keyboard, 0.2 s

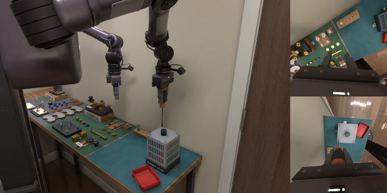R 75 350 878, 0 100 0, -56 0 -83, 29. L -161 399 1068, 0 100 0, 24 0 -97, 44. Base. Camera 647, 0 36 93, 100 1 0

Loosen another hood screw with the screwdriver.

R> w1 q23 x29
